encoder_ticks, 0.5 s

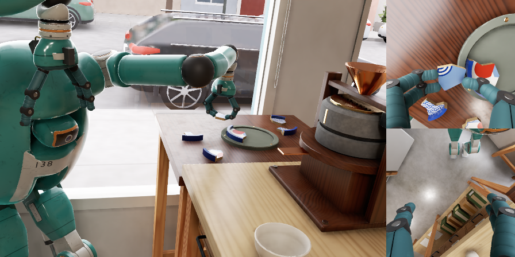R joints 151 75 -79 119 132 -98 -9, 345 -139 246, 0 0 -100, 0 100 0, 126, tips 0 -75 146, 12 74 147, -12 74 147. L joints 124 29 101 107 -99 -90 74, 334 567 55, 0 1 -100, 100 7 0, 35, tips 0 28 130, 12 -26 131, -12 -23 130. Torso joints 379. Base. Camera 973 -603 513, -51 78 -36, 82 57 9
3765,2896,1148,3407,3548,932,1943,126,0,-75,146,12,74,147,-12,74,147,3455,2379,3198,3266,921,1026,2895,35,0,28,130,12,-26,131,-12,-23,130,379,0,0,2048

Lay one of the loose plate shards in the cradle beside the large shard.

3762,2897,1147,3409,3547,934,1943,126,0,-75,146,12,74,147,-12,74,147,3466,2399,3253,3036,907,1043,2459,21,0,22,128,12,-21,129,-12,-22,129,380,0,0,2048
